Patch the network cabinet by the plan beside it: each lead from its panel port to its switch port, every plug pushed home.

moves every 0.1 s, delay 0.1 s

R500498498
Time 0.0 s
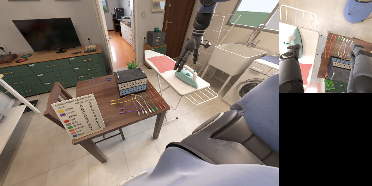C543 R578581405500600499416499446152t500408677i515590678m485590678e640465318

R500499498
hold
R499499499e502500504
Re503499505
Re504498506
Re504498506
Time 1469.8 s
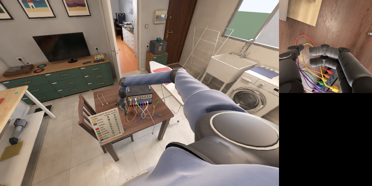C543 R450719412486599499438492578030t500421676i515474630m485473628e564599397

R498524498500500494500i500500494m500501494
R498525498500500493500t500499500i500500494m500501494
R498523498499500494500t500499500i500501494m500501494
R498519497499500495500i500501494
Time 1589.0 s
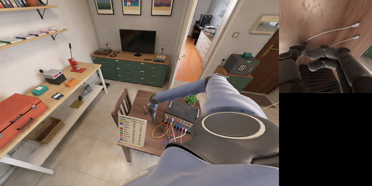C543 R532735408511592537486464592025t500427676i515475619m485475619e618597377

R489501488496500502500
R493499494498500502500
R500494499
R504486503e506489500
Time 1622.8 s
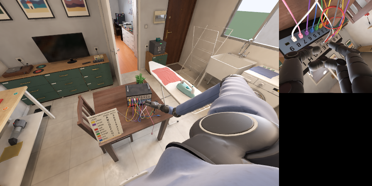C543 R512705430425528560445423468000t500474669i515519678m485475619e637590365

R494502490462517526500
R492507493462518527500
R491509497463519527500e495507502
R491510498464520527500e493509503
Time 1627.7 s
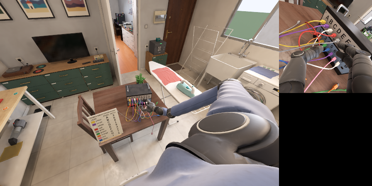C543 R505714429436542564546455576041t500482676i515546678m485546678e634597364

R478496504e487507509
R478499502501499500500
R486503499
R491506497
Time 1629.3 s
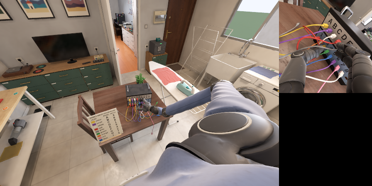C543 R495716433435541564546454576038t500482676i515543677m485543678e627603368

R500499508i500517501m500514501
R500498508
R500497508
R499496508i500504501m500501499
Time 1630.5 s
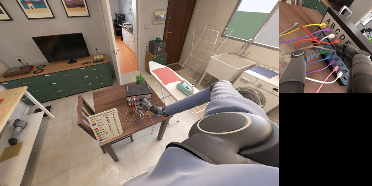C543 R495716435436540565546453575038t500482676i515538675m485548678e627603369

R498499504m500489500
hold
R497498503
hold
hold
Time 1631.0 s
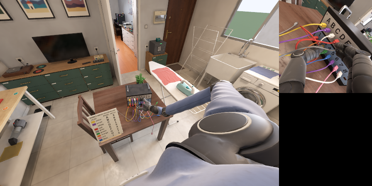C543 R495716435436541565546453575037t500482676i515538674m485546679e627603368

R498498495
R500497489
R507492489i500504503m500502499
R516487492i500496503e513484496
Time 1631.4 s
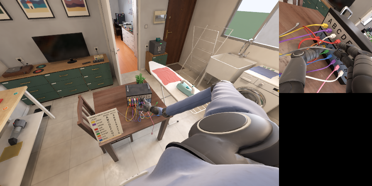C543 R496715432435541564546454576041t500482676i515553677m485539678e629602367

R521491491i500494502m500507500
R520498491
R514502492
R506500496
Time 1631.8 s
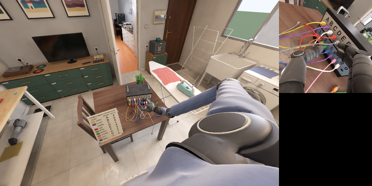C543 R504714429435541564546454576042t500482676i515547679m485546678e634597365

R501499498
hold
hold
hold
hold
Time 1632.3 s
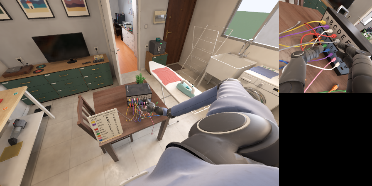C543 R505714428435541564546454576042t500482676i515547679m485546678e634597364

R500499498
hold
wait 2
R488497502
R478497505500501500500
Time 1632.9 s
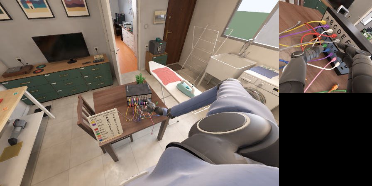C543 R503714429435541564546454576042t500482676i515547679m485546678e633598365

R478500503
R485504500
R490505497
R491505497
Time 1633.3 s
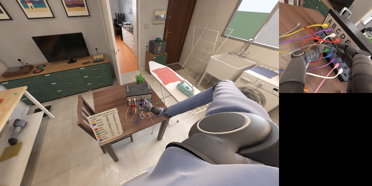C543 R496715430436541564546454576042t500482676i515547679m485546678e629602367

R495503500
R498500503
R499499504
R499498503e497497504
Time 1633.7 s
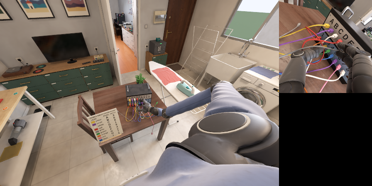C543 R495717431436541564546454576042t500482676i515547679m485546678e628604367

R499498502
R499497502500500500500
hold
R500498501m500502500
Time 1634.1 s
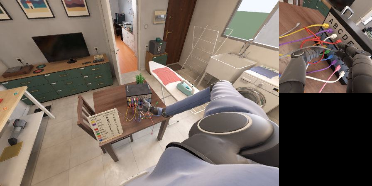C543 R494716432436541564546454576041t500482676i515547679m485545678e627603368

R500498501m500503500
R501497501m500505500
R502497501m500507500
R502497502m500509501
R501497503i500499499m500511501
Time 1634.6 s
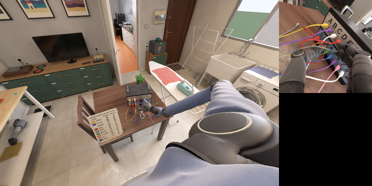C543 R495716432436541564546454576041t500482676i515547679m485545678e627602368

R500497504m500512501
R499497505i500499498m500513501
R498498506i500501500m500514501
R497498506m500515501
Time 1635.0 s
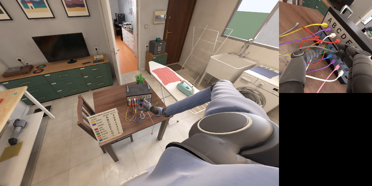C543 R495716433436542565547454576040t500482676i515545677m485544678e627602368

R498498507i500501501m500516501
Ri500501501m500517500
R499497508i500502502m500519500
R498496508i500504502
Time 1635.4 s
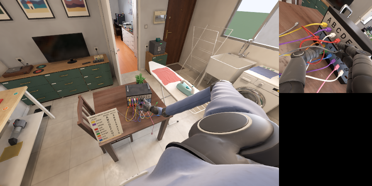C543 R495716434436541565547454575039t500482677i515545678m485543677e627603369

R498495508i500506502
R496495508i500508502
R495496508i500510501m500519500
R495498508
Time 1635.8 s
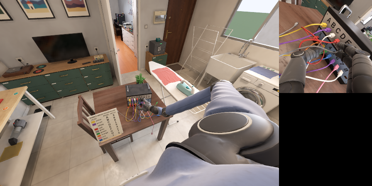C543 R495716434436541565547454575041t500482677i515547679m485544677e627603369

R497500506
Ri500494498m500503503
R499500505m500501503
R500499505i500494499m500500503
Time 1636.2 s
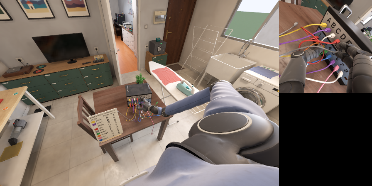C543 R495716435436541565547454575040t500482677i515548678m485542677e626603369

R499498503i500495499m500505502
Ri500495500m500512502
R498497501m500518501
Ri500495501m500519501
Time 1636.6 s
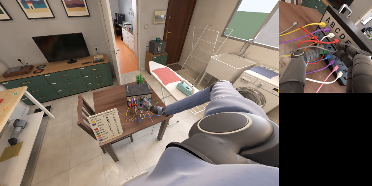C543 R495716435436541565547454575038t500482677i515547678m485540678e627603369

Rm500520501
hold
R498498502
R498498501
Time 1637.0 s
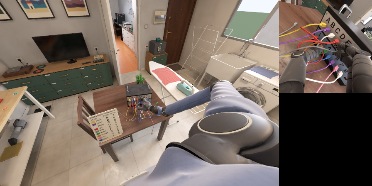C543 R495716435436541565547454575039t500482677i515547679m485541678e627603369

R499498494
R501497488
R509491488
R517486492i500503499m500492498
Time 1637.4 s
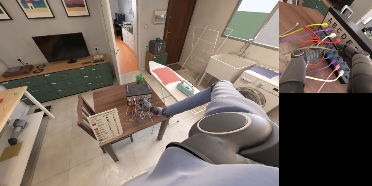C543 R497715431436541565547454576045t500482677i515542679m485558679e629602367

R521490491m500489498
R520498490m500490499
R513502492i500502500
R505501496
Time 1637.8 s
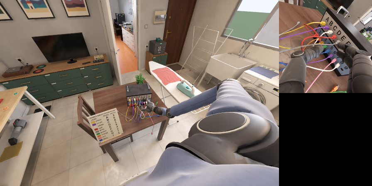C543 R504714428436542564546454576042t500482677i515546678m485547678e634598364

hold
hold
R500498499
hold
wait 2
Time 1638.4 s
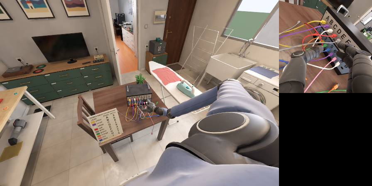C543 R505714428436541564546454576042t500482676i515546678m485547678e634598364

Rt500485500i500488501m500487501
Ri500489502m500483499
Rt500484500i500489502m500481497
Rt500488500i500488501m500481496
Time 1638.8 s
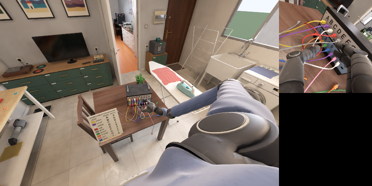C543 R505714428436541564546454576043t500468677i515536680m485532677e634598364

Ri500487499m500482494
Ri500486499m500482494
Ri500487498m500483493
Rm500484492
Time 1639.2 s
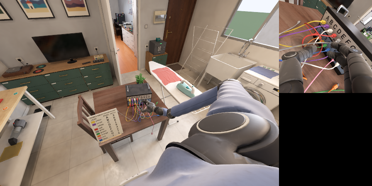C543 R505714428436541564546454576033t500460677i515521679m485510670e634598364

Rm500484491
Rm500485490
Rm500486490
Rm500486489
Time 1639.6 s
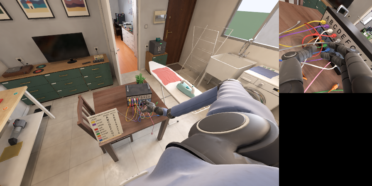C543 R505714428436541564546454576021t500460677i515517678m485492659e634598364

R501495498m500487488
R507480491m500488488e510483498
R514464484501499499500m500491489
R520456479504497493500m500494491
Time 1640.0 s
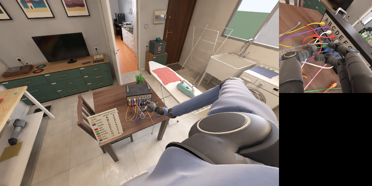C543 R508707425436542564546454576014t500460677i515516678m485477645e639591362

R524456477508494486500m500497492
R523466479511490481500m500498493
R520478484513488478500t500505497m500499493
R517487489514487477500t500504498m500499494
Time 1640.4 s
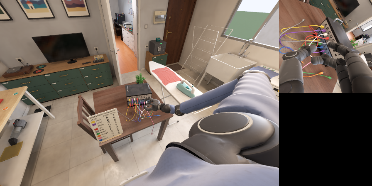C543 R517693418439548563522434571011t500461676i515516678m485474635e649576356

R515492491513486476500t500503498m500500494
R513495492513486476500t500502498m500500494
R513495494513486476500t500502498m500500494
R512497495512485477500t500503498m500500494
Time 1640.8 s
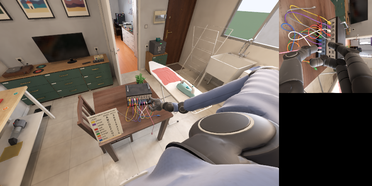C543 R523691415445556562483420557007t500465673i515516678m485473628e654569352

R512498497511485477500t500503497m500501494
R511500498510484477500t500504497m500501494
R511500499510484477500t500504497m500501495
R511501500510483477500
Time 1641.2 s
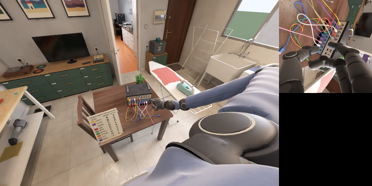C543 R529691414451563560445424535003t500470670i515516678m485474620e656565350

R510502501510482477500
R510503502509482478500
R510504502508482478500
R509504503508482478500
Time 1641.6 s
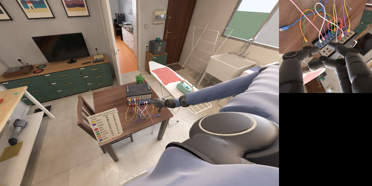C543 R533693415457570557418444507002t500471669i515516678m485475619e657563349

R509504503508481478500
R509503503507480478500
R510503503506480478500
R510504502506480478500
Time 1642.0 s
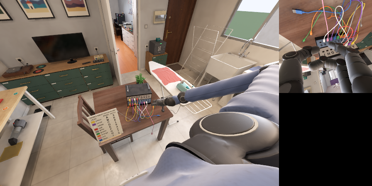C543 R538696417464576553407473476002t500471669i515516678m485475619e656563349

R510504502505479479500
R509503503505478479500
R509503503504478480500
R509504502504478480500
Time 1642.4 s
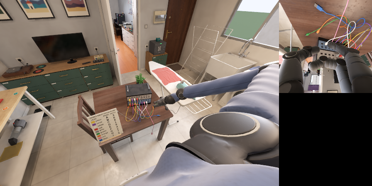C543 R542698418471582549416503446002t500471669i515516678m485475619e655563351

R510504503503478480500
R510504503503478481500
R510504503502477481500
R510504503501476481500
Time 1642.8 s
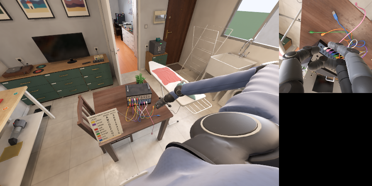C543 R547701420479587545443527422002t500471669i515516678m485475619e654565352

R509504503501476481500e493502510
R509505504501476482500
R510506505501474481500
R510507505499474481500
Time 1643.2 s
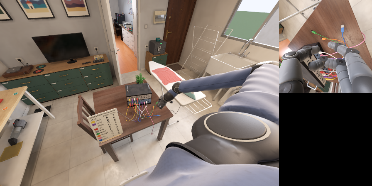C543 R551704422486590540483538409002t500471669i515516678m485475619e651566356

R510508506498476482500
R508509509498475483500
R508511511498475484500
R508513512497475485500
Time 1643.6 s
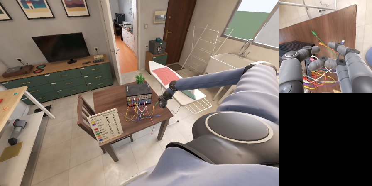C543 R555709426495594535526535410002t500471669i515516678m485475619e646569360

R507515514497475485500
R507519518497475485500
R506524521496476486500
R504531525496481489500
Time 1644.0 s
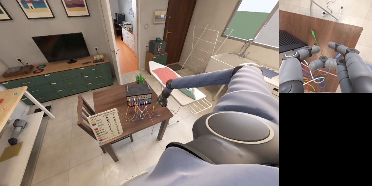C543 R559718434503596529564521426002t500471669i515516678m485475619e639575367

R502535527498487493500e472520520
R500534523499494496500e475518517
R498526518
R498515509501500500500
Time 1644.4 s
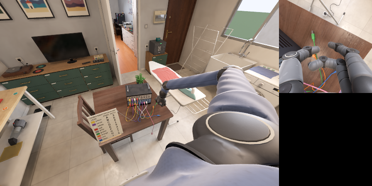C543 R559732444506596526573514433002t500471669i515516678m485475619e628582374

R499505502
R500499499
hold
hold
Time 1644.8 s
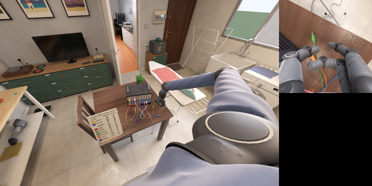C543 R559734445506596527573515434002t500471669i515516678m485475619e627583375

hold
hold
Rt500488502i500488496
Rt500471506i500482492
Rt500470505i500482492
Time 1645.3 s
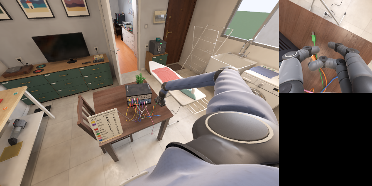C543 R559734445505596527573515434005t500465670i515511676m485475619e628583374

Rt500475504i500483491
Rt500480502i500484490
Rt500483501i500485489
Ri500487490
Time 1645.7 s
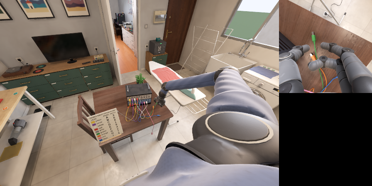C543 R559734445505596527573515434027t500432676i515489665m485475619e627583375

Rt500494500i500491491
Rt500498500i500494492
Rt500501500i500496493
Rt500501500i500497494
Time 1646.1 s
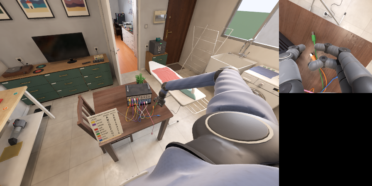C543 R559734445505596527573515434030t500424676i515478653m485475619e628583375

Rt500501500i500498494
R500499499t500501500i500498494
R500505498i500498494
R499511497i500499494
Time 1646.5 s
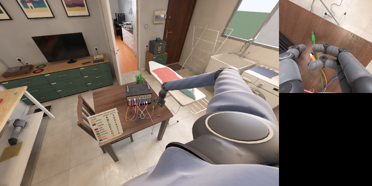C543 R559734445505596527573515434027t500425676i515475646m485475619e627584375

R499514498i500499494
R498513498i500499494
R499511497i500499494
R500509498i500499494
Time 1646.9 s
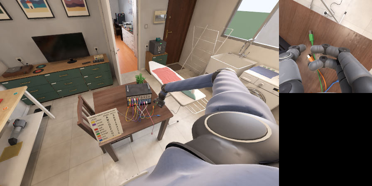C543 R558741445506596527573515434026t500426676i515474638m485475619e625587375

R500508499i500500494
R500507499i500500494
R500504498t500499500i500500494
Ri500500494
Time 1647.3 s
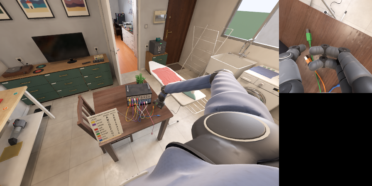C543 R559745445506596527573515434026t500426676i515473631m485475619e624589376

Ri500501494
Rt500501500i500501494
Rt500501500i500501494
R501498497t500500501i500501495
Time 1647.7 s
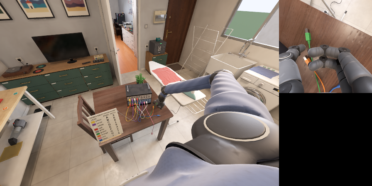C543 R559745445505596527573515434027t500425676i515474623m485475619e624589376

R503498495t500499500
R507498491
R510498487
R514498483
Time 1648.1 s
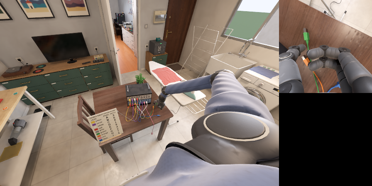C543 R561745442506596527573515434028t500424676i515475619m485475619e627588374

R516498482
R516499481
R516499481
R513499482
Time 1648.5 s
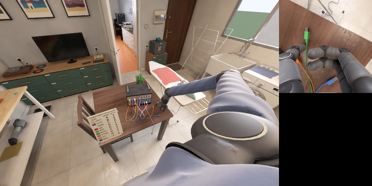C543 R567745435506596528573515434028t500424676i515475619m485475619e633585370

R512498485
R508498489t500501500
R505498493
R502498496
